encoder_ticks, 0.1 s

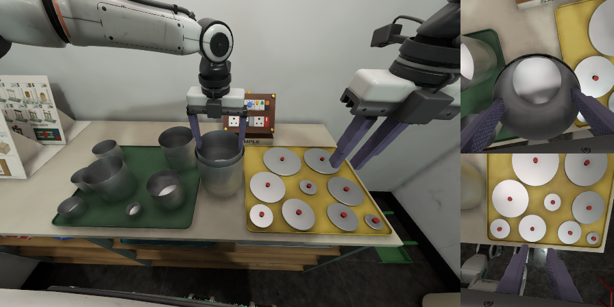R joints 123 50 -97 113 -64 98 -117, 381 -210 268, 0 0 -100, 0 -100 0, 32. L joints 120 17 -117 85 120 -77 58, 489 74 188, 0 0 -100, 1 -100 0, 114. Torso joints 356. Base. Head 6 46. Camera 150 8 506, 69 7 -72, 10 -100 0
3446,2619,939,3332,1324,3164,720,32,3411,2240,720,3015,3418,1169,2711,114,356,0,0,2048,2112,2572

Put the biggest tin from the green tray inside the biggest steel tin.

3445,2620,938,3335,1322,3163,721,32,3384,2239,704,3029,3395,1204,2722,116,358,0,0,2048,2113,2572
